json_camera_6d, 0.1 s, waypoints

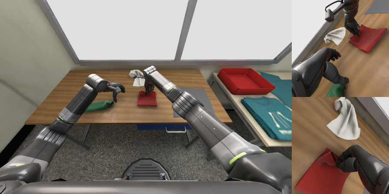R 11 -35 790, 0 85 52, -1 -52 85, 0, tips 15 39 125, 20 55 126, 3 54 126, -13 54 122, -28 55 110. L -181 -7 674, 0 66 75, -37 70 -61, 80, tips 15 0 124, 21 -94 125, 4 -94 125, -12 -95 122, -28 -96 107. Base. Head 0 49. Camera 1446, 0 -65 -76
{"right": {"position": [0.011, -0.035, 0.790], "rotation": [-1.000, 0.008, -0.003, -0.007, -0.519, 0.855], "gripper": 0.000, "thumb": [0.015, 0.039, 0.125], "index": [0.020, 0.055, 0.126], "middle": [0.003, 0.054, 0.126], "ring": [-0.013, 0.054, 0.122], "little": [-0.028, 0.055, 0.110]}, "left": {"position": [-0.181, -0.007, 0.674], "rotation": [0.927, 0.279, -0.249, -0.374, 0.700, -0.608], "gripper": 0.080, "thumb": [0.015, 0.000, 0.124], "index": [0.021, -0.094, 0.125], "middle": [0.004, -0.094, 0.125], "ring": [-0.012, -0.095, 0.122], "little": [-0.028, -0.096, 0.107]}, "base": [0.000, 0.000, 0.000], "head": [-0.001, 0.849]}

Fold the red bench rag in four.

{"right": {"position": [0.011, -0.036, 0.790], "rotation": [-1.000, 0.009, -0.008, -0.011, -0.528, 0.849], "gripper": 0.021, "thumb": [0.015, 0.025, 0.124], "index": [0.020, 0.068, 0.126], "middle": [0.004, 0.066, 0.126], "ring": [-0.013, 0.067, 0.123], "little": [-0.028, 0.069, 0.110]}, "left": {"position": [-0.181, -0.007, 0.674], "rotation": [0.926, 0.281, -0.252, -0.378, 0.699, -0.607], "gripper": 0.080, "thumb": [0.015, 0.000, 0.124], "index": [0.021, -0.095, 0.125], "middle": [0.004, -0.095, 0.125], "ring": [-0.012, -0.095, 0.122], "little": [-0.028, -0.097, 0.107]}, "base": [0.000, -0.001, -0.001], "head": [-0.001, 0.848]}
